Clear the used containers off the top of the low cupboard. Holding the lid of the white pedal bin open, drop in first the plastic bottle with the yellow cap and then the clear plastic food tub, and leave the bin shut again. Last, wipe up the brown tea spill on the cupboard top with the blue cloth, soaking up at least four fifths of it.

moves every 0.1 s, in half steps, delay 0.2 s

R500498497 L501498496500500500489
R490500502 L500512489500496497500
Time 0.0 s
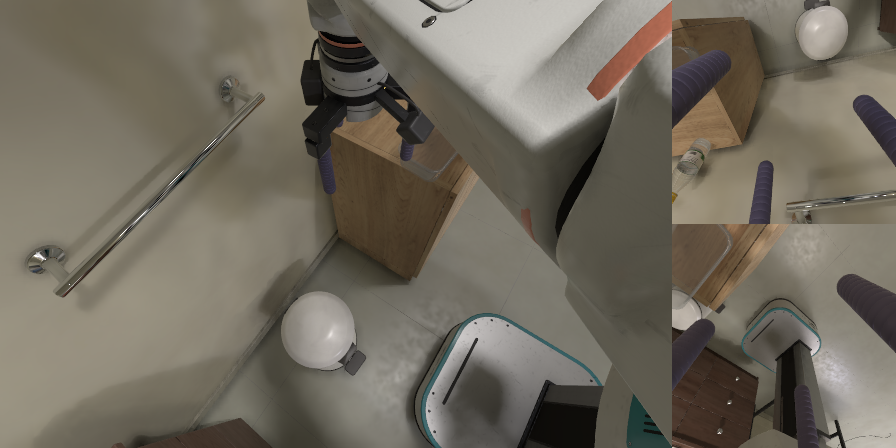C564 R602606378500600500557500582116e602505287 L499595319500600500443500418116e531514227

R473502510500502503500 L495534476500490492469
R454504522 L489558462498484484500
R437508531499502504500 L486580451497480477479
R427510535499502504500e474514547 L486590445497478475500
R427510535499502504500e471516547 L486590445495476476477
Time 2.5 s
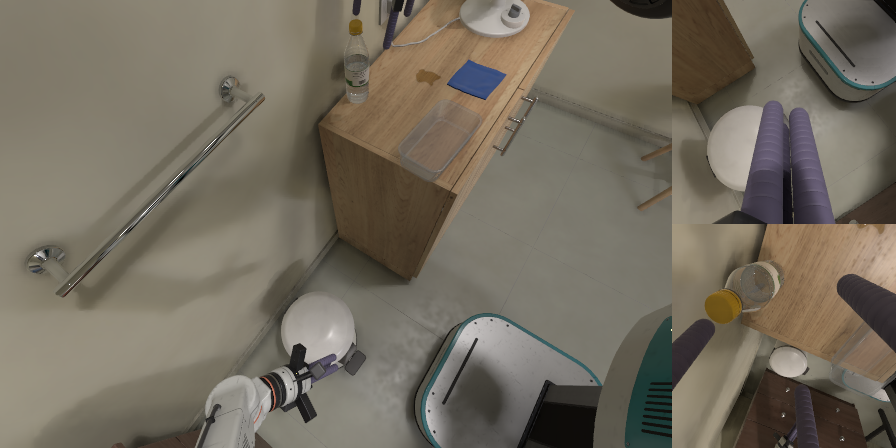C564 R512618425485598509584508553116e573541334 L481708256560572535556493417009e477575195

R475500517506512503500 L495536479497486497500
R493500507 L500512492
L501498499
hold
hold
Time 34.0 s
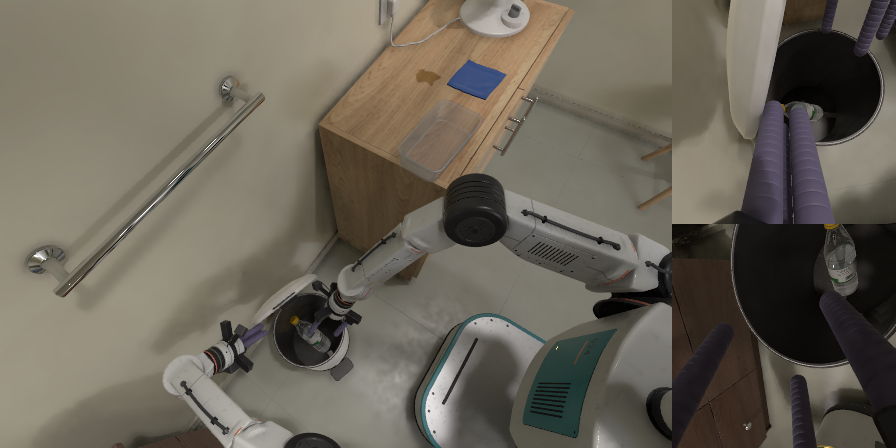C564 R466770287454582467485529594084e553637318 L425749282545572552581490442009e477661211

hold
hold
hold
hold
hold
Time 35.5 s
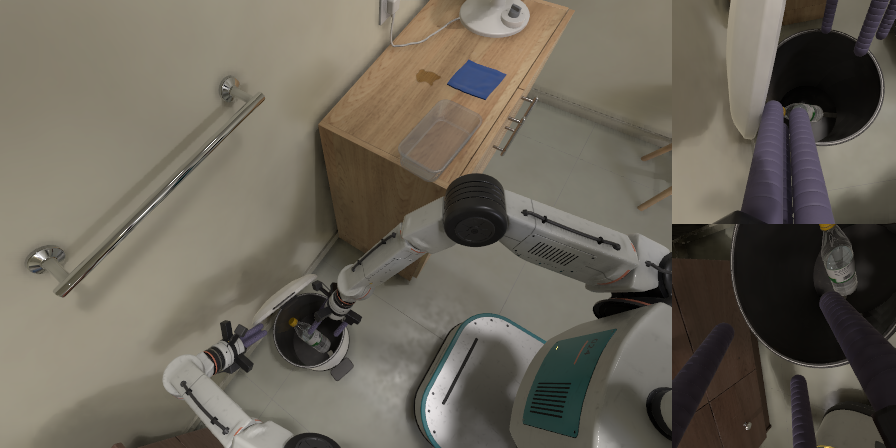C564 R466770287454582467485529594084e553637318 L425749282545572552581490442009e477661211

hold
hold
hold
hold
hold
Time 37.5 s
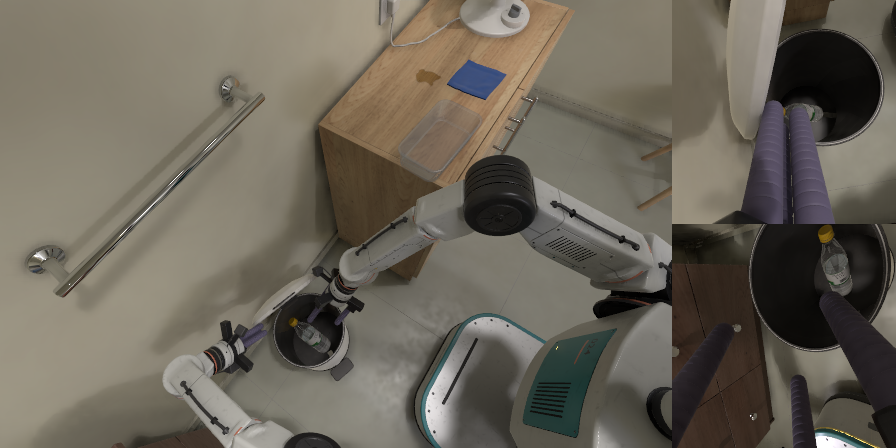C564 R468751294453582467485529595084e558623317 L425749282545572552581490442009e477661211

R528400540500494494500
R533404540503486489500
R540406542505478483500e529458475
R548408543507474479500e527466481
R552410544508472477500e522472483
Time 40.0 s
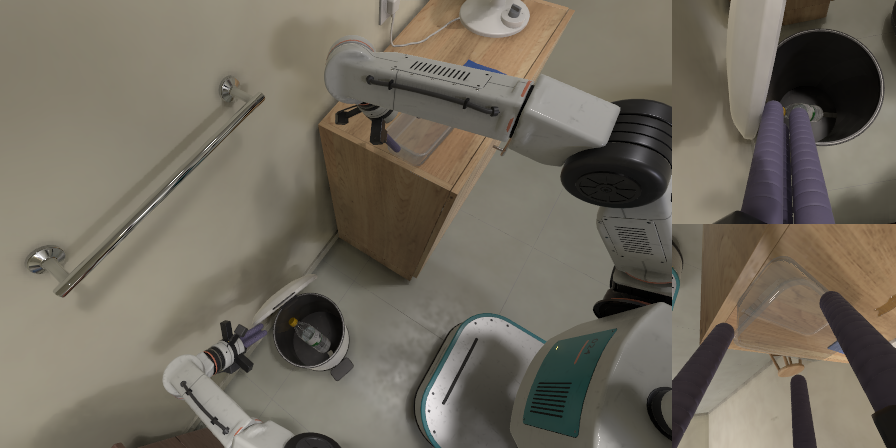C564 R524649381541587528428512569084e583591312 L425749282545572552581490443009e477661211

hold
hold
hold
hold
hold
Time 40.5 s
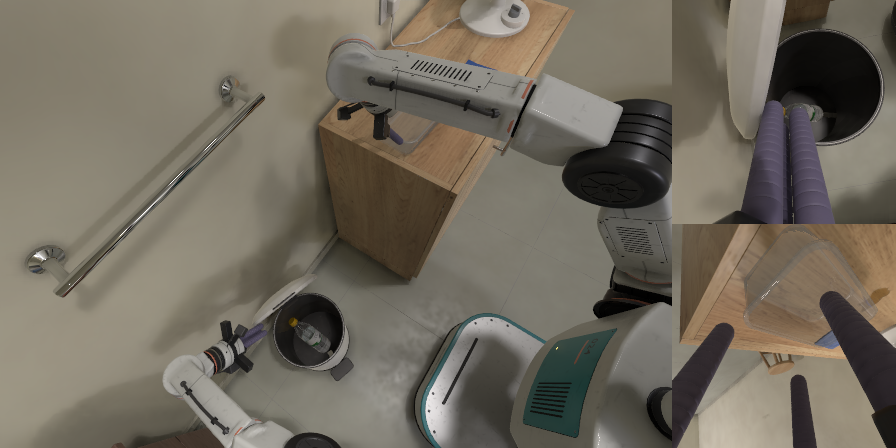C564 R525648384542585533426510567084e583591312 L425749282545572552581490442009e477661211

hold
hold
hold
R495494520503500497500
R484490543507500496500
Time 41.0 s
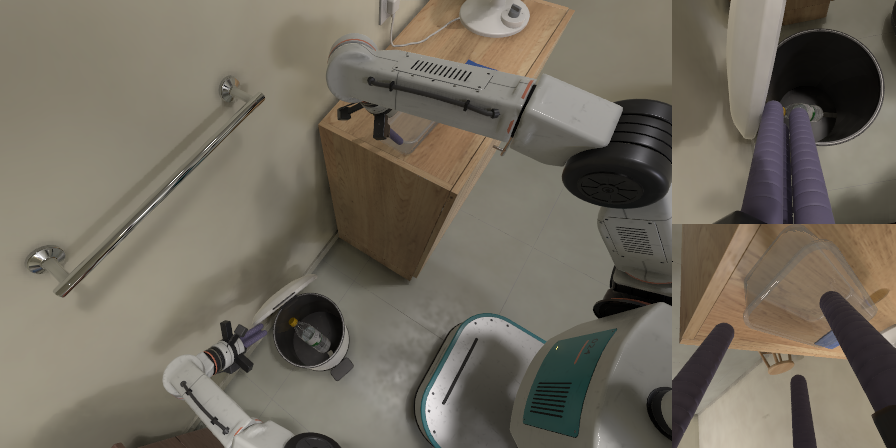C564 R525648384542585533426510567084e583591312 L425749282545572552581490442009e477661211

R474492564511496491500
R472492576514494488500
R475500578514492488500
R482514574513490490500
R494532552510492493500
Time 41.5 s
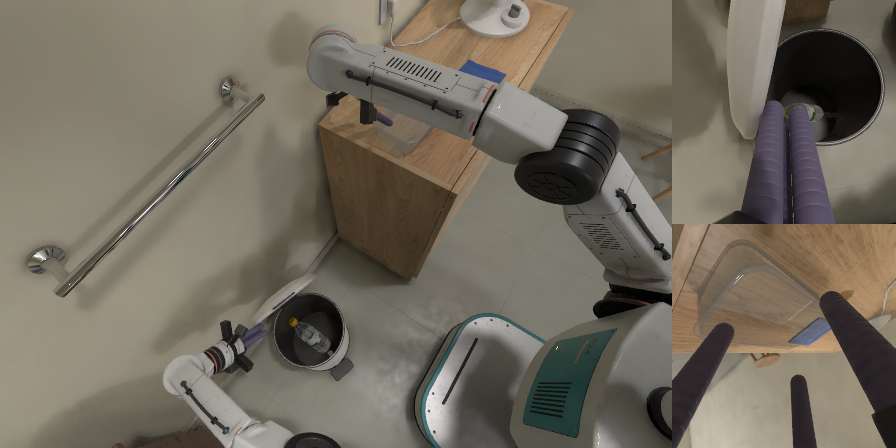C564 R519646399547578541425510566084e574602319 L425749282545573552581491443009e477661211

R505546527
R510552513
R511552508
R510546507
R509534505
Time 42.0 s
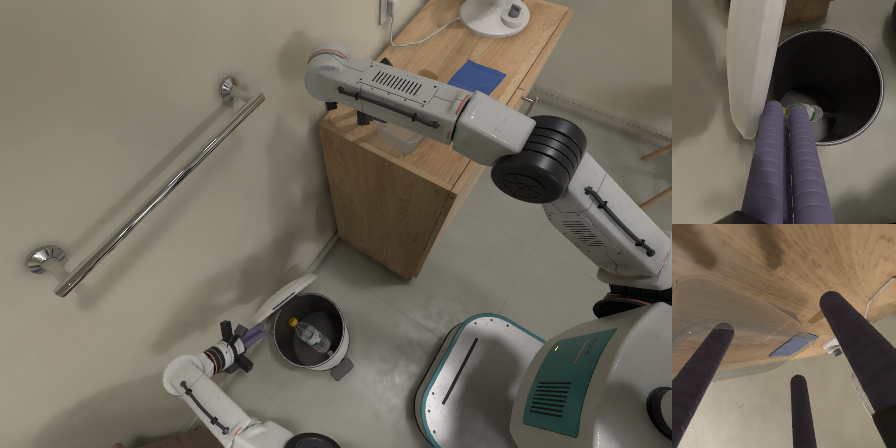C564 R518657409549574547423510563084e570610325 L425749282545572552581491442009e477661211

R506520503
hold
hold
hold
hold
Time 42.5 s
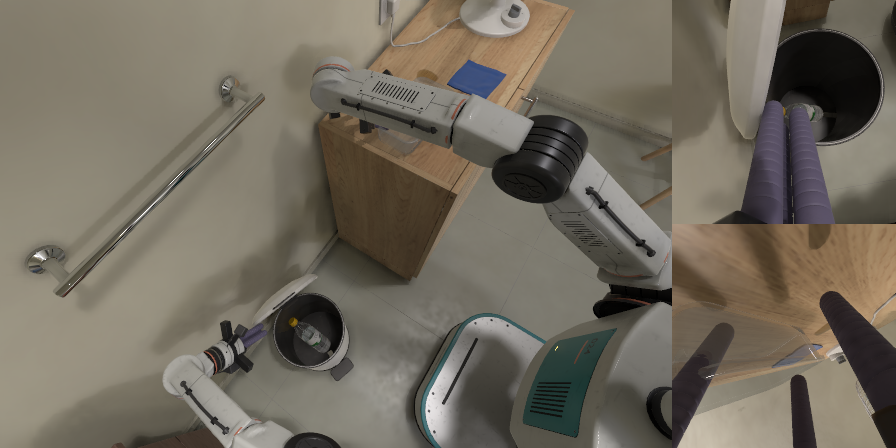C564 R519664410548574547423510563084e570610325 L425749282545572552581490443009e477661211

hold
hold
hold
hold
hold
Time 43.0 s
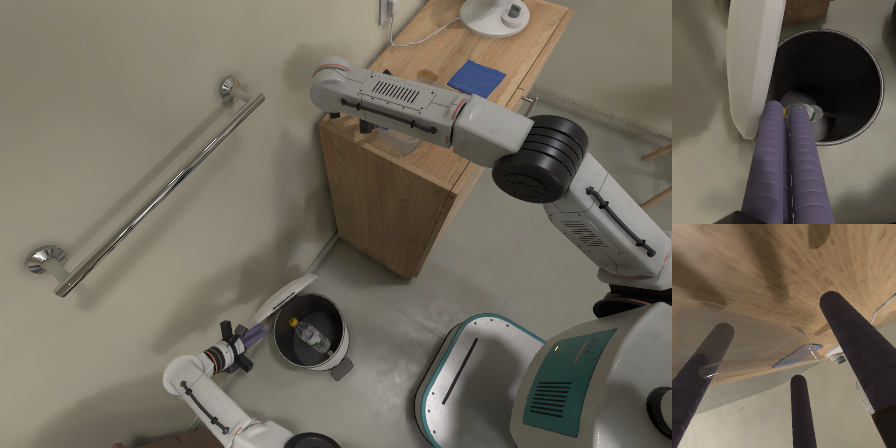C564 R519664410548574547423510563084e570610324 L425749282545572552581490442009e477661211

hold
hold
hold
hold
hold
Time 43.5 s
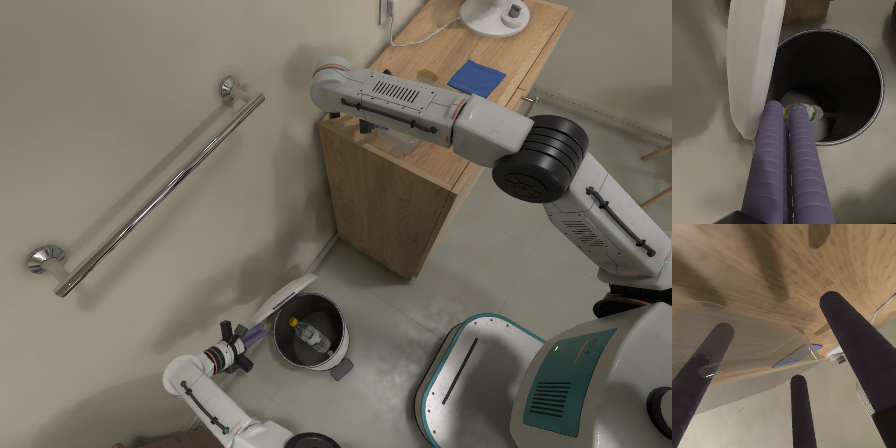C564 R519664410548574547423510563084e570610324 L425749282545572552581490442009e477661211

hold
hold
hold
hold
hold
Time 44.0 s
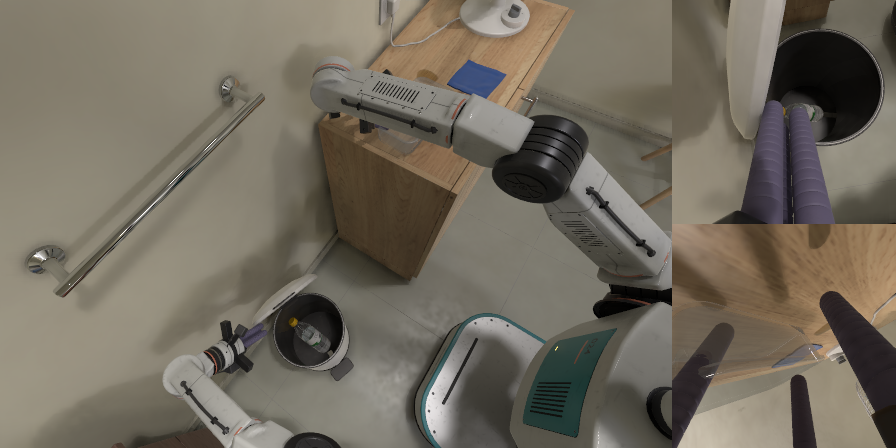C564 R519664410548574547423510563084e570610325 L425749282545572552581490442009e477661211

hold
hold
hold
hold
hold
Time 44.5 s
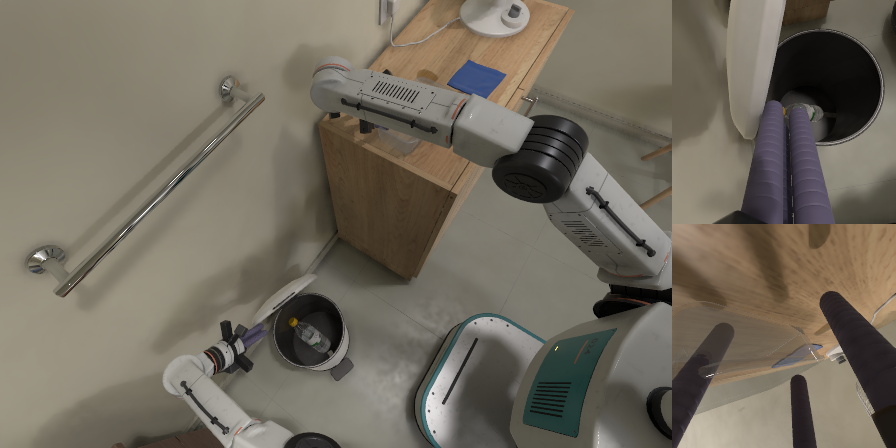C564 R519664410548574547423510563084e570610325 L425749282545572552581490442009e477661211

hold
hold
hold
hold
hold
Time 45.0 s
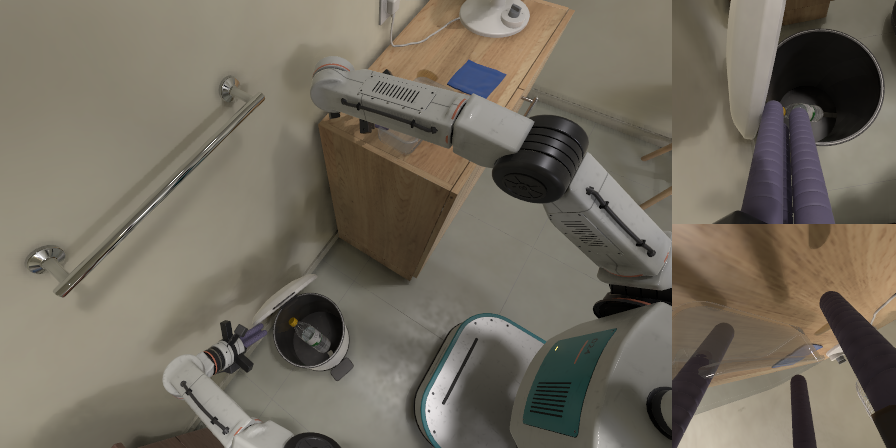C564 R519664410548574547423510563084e570610325 L425749282545572552581490442009e477661211

hold
hold
R504498499500500500468
R506500497
R507502496500500500460
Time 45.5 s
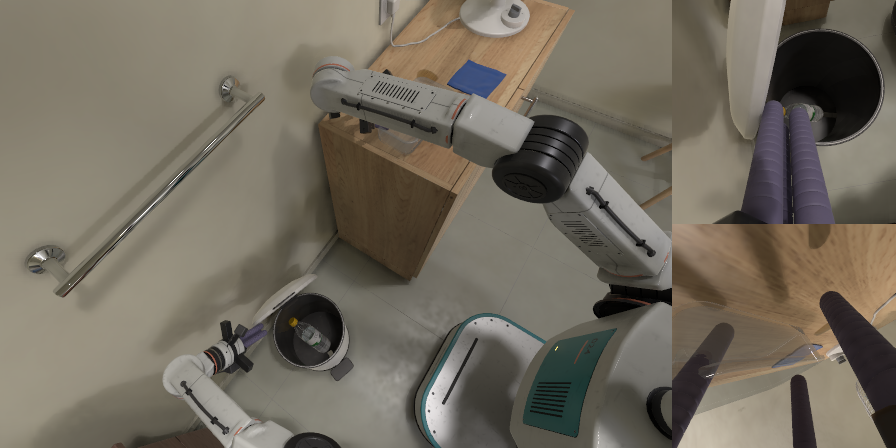C564 R519664410548574547423510563084e570610324 L425749282545572552581490442009e477661211

R507504496500500500460
R508506494500500500460
R510506496500500500460
R510504496
hold
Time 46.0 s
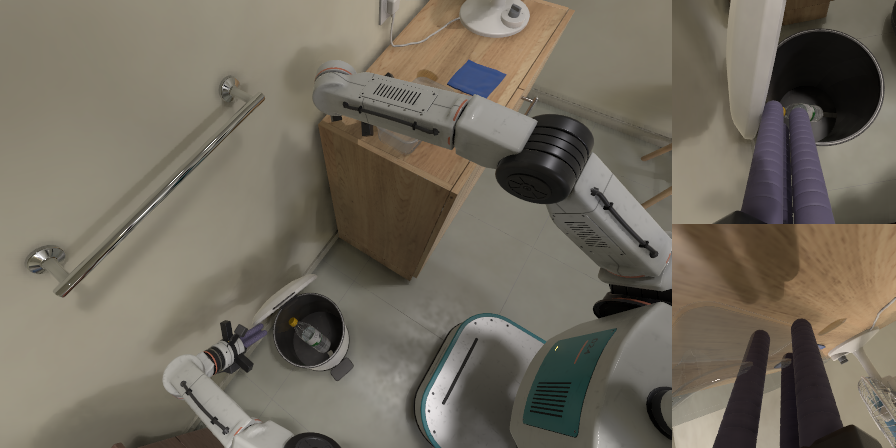C564 R520665409549574547423510563015e570608323 L425749282545572552581490442009e477661211

R504500499
R503486500
R503466500
R503440500
R500430492499500501500
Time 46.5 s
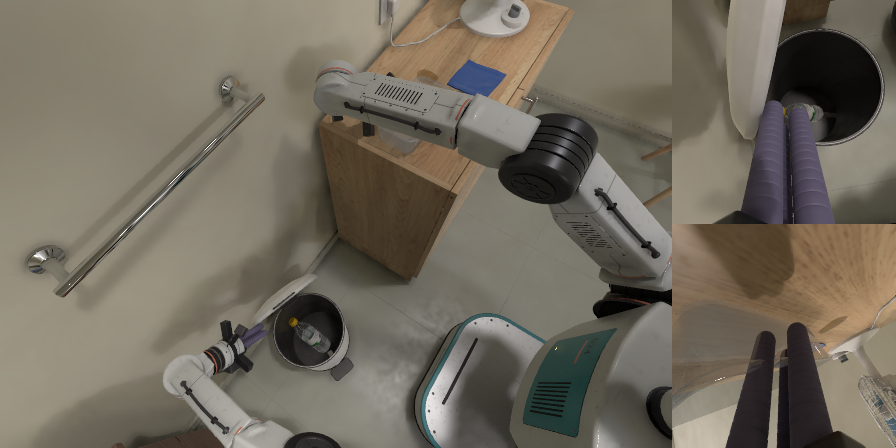C564 R520663408548574547423510563014e571607323 L425749282545572552581490443009e477661211

R485446458497502511500
R466468423493504521500
R457476403491504524500
R456482402491504524500
R456484402492504526500
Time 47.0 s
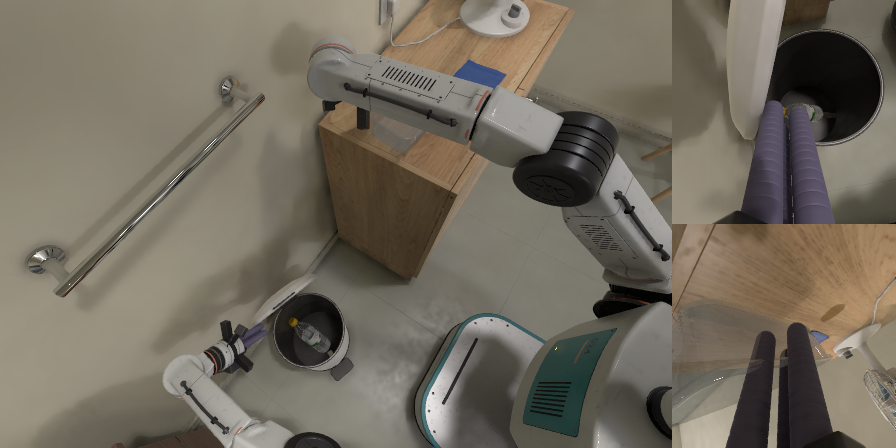C564 R515650397540580544423504564014e574602319 L425749282545572552581490442009e477661211

R456484402491504527500
R456486399489504529500
R456494402488506527500e516482474
R459518410486508529500e520482488
R463548420485510530500e521482490
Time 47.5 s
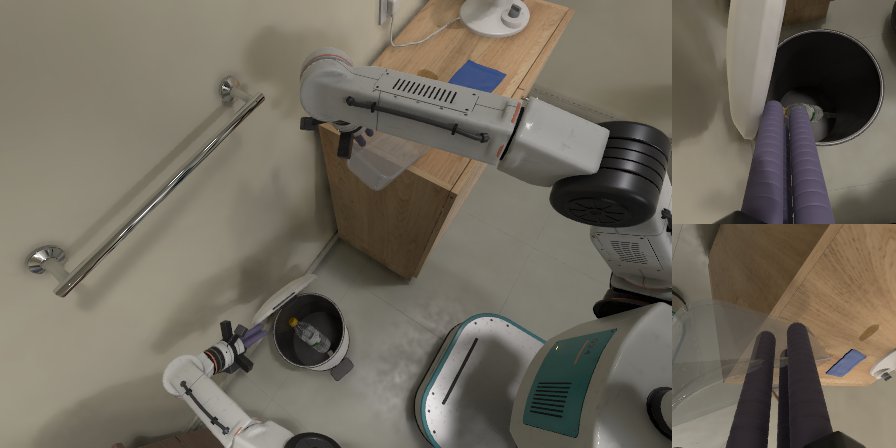C564 R502646369520591536427489567014e578593306 L425749282545572552581490442009e477661211

R470572433485512530500e524482501
R473584441485514530500e522486515
R473590447484514529500
R475592448484514529500
R475590448484514529500
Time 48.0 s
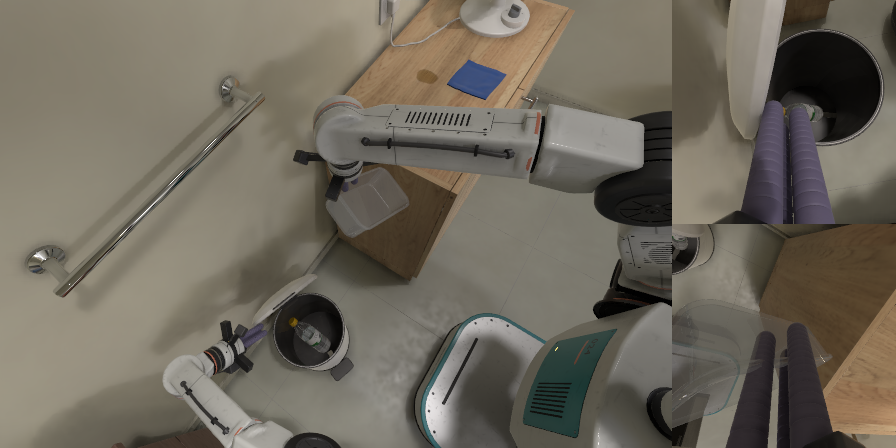C564 R492664349496597523440480577014e586587303 L425749282545572552581490442009e477661211

R476590450484514529500
R476590450486512529500
R475590448486512529500
R475590448484514529500
R476590450484514529500
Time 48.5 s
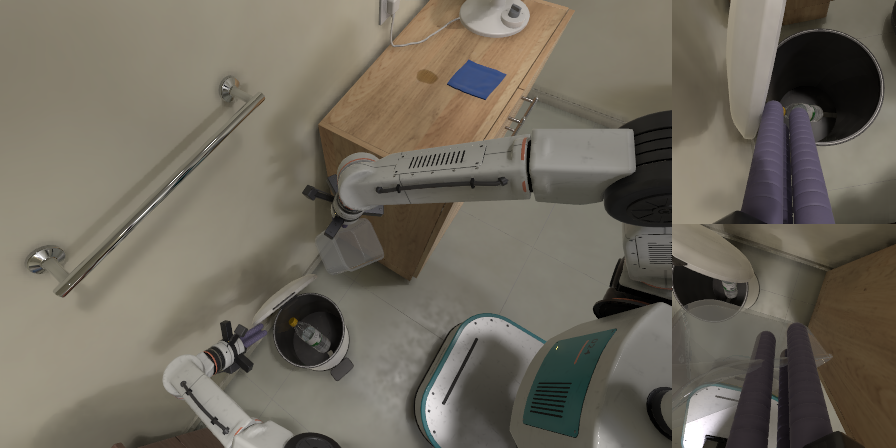C564 R484689335473595511457477587014e588586302 L425749282545572552581490443009e477661211

R476588450485514530500
R476588450485514530500
R475588451485514530500
R475588451485514530500
R476588450486512529500
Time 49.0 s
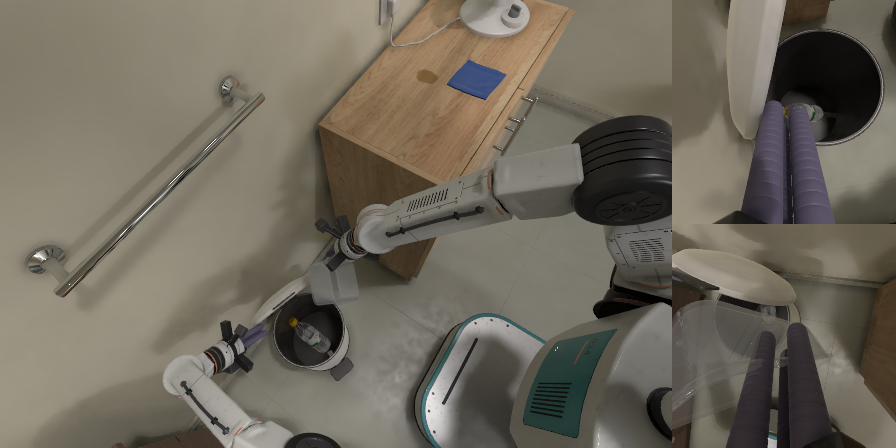C564 R476714321449586504475481595014e581591305 L425749282545572552581491443009e477661211

R476588450485512527500
R479586458486512523500e446588565
R481584465488510519500e450594560
R484584473489506512500e454594545
R484584479490506507500
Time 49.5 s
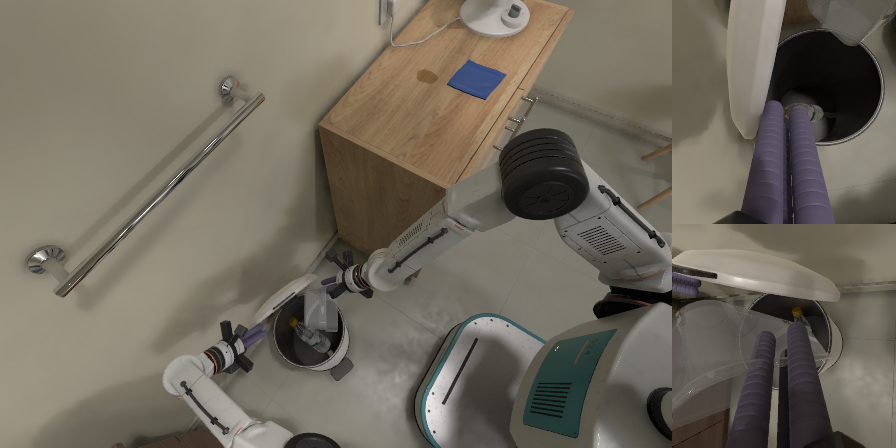C564 R469741307429571501492490599014e565613320 L425749282545572552581491443009e477661211

R484582479490506504500
R485578480490504504500
R490566485493502504500
R493548490494502503500
R497524494496502501500
